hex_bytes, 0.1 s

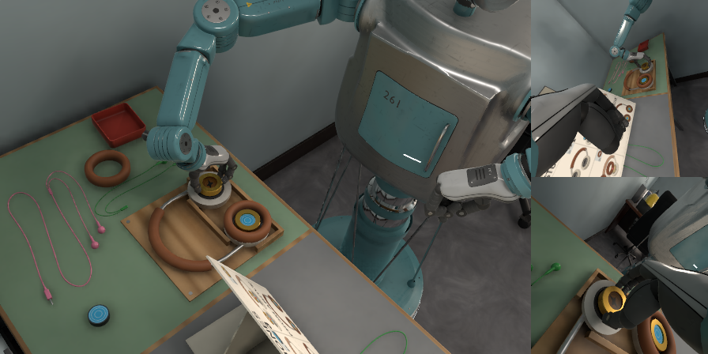R -29 922 772, 1 100 0, 78 -1 63, 49, tips 15 14 124, 21 78 126, 4 77 125. L 360 661 510, 0 100 0, 99 0 -14, 0, tips 21 -44 80, 18 -45 123, 6 -44 75. Base. Camera 969, 8 75 65, 99 -10 0

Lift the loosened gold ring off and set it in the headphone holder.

8017FB7DB80380B7D6A508037F07FF800800800800800800800800800800800800FFF800800800800800800800800800800800800
